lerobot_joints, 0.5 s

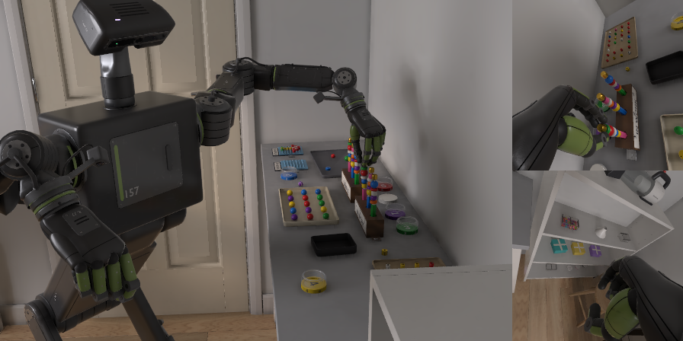R joints 80 80 -55 132 81 -82 43, 388 -285 240, 1 1 -100, 99 16 1, 13, tips 17 27 106, 18 67 107, 7 44 74, -10 40 66, -21 39 60. L joints 77 127 -82 95 127 -63 -56, 203 613 163, 0 0 -100, -96 28 0, 12, tips 15 -33 124, 24 -59 126, 6 -61 126, -10 -40 66, -21 -40 59. Torso joints 372. Base. Camera 1013 -620 660, -66 67 -34, 72 69 -4
{"right_j1.pos": 80.4, "right_j2.pos": 80.0, "right_j3.pos": -55.2, "right_j4.pos": 131.9, "right_j5.pos": 80.8, "right_j6.pos": -82.1, "right_j7.pos": 42.5, "right_grip.pos": 13, "right_thumb_x.pos": 17.2, "right_thumb_y.pos": 27.2, "right_thumb_z.pos": 106.5, "right_index_x.pos": 17.5, "right_index_y.pos": 66.6, "right_index_z.pos": 107.5, "right_middle_x.pos": 6.6, "right_middle_y.pos": 43.7, "right_middle_z.pos": 74.1, "right_ring_x.pos": -9.6, "right_ring_y.pos": 40.0, "right_ring_z.pos": 65.9, "right_little_x.pos": -21.4, "right_little_y.pos": 38.5, "right_little_z.pos": 59.9, "left_j1.pos": 76.7, "left_j2.pos": 126.9, "left_j3.pos": -82.1, "left_j4.pos": 94.7, "left_j5.pos": 127.3, "left_j6.pos": -63.4, "left_j7.pos": -55.9, "left_grip.pos": 12, "left_thumb_x.pos": 15.2, "left_thumb_y.pos": -33.1, "left_thumb_z.pos": 124.5, "left_index_x.pos": 23.9, "left_index_y.pos": -59.0, "left_index_z.pos": 126.2, "left_middle_x.pos": 6.5, "left_middle_y.pos": -61.0, "left_middle_z.pos": 125.5, "left_ring_x.pos": -10.0, "left_ring_y.pos": -40.2, "left_ring_z.pos": 65.8, "left_little_x.pos": -21.3, "left_little_y.pos": -39.6, "left_little_z.pos": 59.1, "t1.pos": 372.3, "forward.pos": 0.0, "left.pos": 0.0, "turn_left.pos": 0.0}

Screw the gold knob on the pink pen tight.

{"right_j1.pos": 80.3, "right_j2.pos": 80.1, "right_j3.pos": -55.2, "right_j4.pos": 131.9, "right_j5.pos": 80.8, "right_j6.pos": -82.0, "right_j7.pos": 42.5, "right_grip.pos": 14, "right_thumb_x.pos": 17.1, "right_thumb_y.pos": 26.6, "right_thumb_z.pos": 106.4, "right_index_x.pos": 17.5, "right_index_y.pos": 66.6, "right_index_z.pos": 107.4, "right_middle_x.pos": 6.6, "right_middle_y.pos": 43.8, "right_middle_z.pos": 73.6, "right_ring_x.pos": -9.6, "right_ring_y.pos": 40.6, "right_ring_z.pos": 65.4, "right_little_x.pos": -21.3, "right_little_y.pos": 38.6, "right_little_z.pos": 59.9, "left_j1.pos": 75.0, "left_j2.pos": 129.4, "left_j3.pos": -81.9, "left_j4.pos": 98.9, "left_j5.pos": 124.9, "left_j6.pos": -57.2, "left_j7.pos": -47.7, "left_grip.pos": 0, "left_thumb_x.pos": 16.2, "left_thumb_y.pos": -43.1, "left_thumb_z.pos": 122.0, "left_index_x.pos": 23.5, "left_index_y.pos": -52.1, "left_index_z.pos": 124.0, "left_middle_x.pos": 5.6, "left_middle_y.pos": -54.1, "left_middle_z.pos": 123.1, "left_ring_x.pos": -10.0, "left_ring_y.pos": -40.2, "left_ring_z.pos": 64.8, "left_little_x.pos": -21.7, "left_little_y.pos": -39.5, "left_little_z.pos": 58.4, "t1.pos": 372.3, "forward.pos": -0.1, "left.pos": 0.1, "turn_left.pos": 0.0}
